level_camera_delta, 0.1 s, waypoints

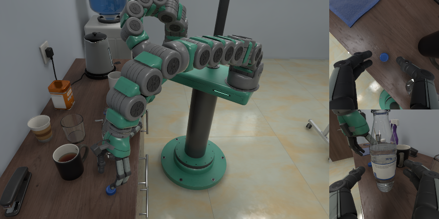R -146 538 580, -42 16 -89, -90 0 43, 87, tips 0 -52 146, 12 52 147, -12 52 147. L -144 557 398, -24 93 -28, -74 1 67, 54, tips 0 36 145, 12 -35 146, -12 -35 146. Camera 635, 2 61 80, 100 -4 0

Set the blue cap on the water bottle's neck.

R479509458485500507503t500498500i500501500m500501500 L499524501502500497501t500500500i500500500m500500500
